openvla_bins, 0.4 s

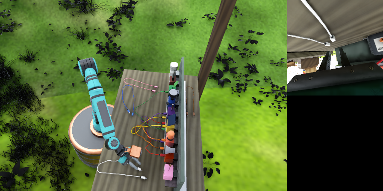R -41 460 1326, 72 68 14, 52 -66 55, 28. Base. Camera 2198, 2 -64 -77

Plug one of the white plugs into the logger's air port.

127 137 140 127 121 122 65 128 128 128
